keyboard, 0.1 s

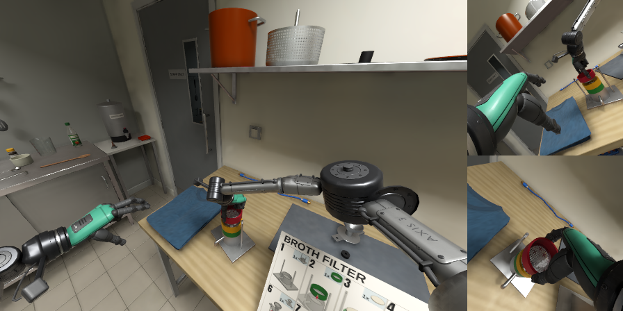R -9 505 466, -1 100 0, 57 0 82, 83, tips 16 -1 124, 23 97 125, 5 97 125, -10 43 56, -22 42 51. L -302 398 323, 41 74 53, -46 67 -58, 96, tips 15 12 123, 24 -105 124, 6 -106 125, -10 -40 66, -21 -39 60. Base. Camera 683, 0 46 89, 100 0 0

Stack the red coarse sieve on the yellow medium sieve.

R> a1 f1 x15 middle 1 -1 0
